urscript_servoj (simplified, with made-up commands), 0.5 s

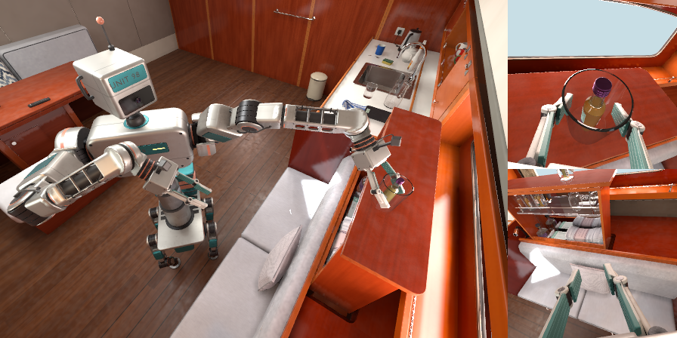R joints 104 1 -66 91 -119 78 4, 466 237 204, 27 74 -62, 94 -34 0, 44. L joints 139 20 110 54 -88 -64 140, 620 829 244, 74 32 -59, 40 -92 0, 80. Torso joints 375. Camera 914 286 842, -63 17 -76, 23 97 3
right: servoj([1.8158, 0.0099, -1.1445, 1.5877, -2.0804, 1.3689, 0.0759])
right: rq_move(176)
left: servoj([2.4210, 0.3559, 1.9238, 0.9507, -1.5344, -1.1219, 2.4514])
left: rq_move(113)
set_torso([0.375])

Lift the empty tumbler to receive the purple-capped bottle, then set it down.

right: servoj([1.8168, 0.0093, -1.1440, 1.5865, -2.0796, 1.3694, 0.0751])
left: rq_move(60)
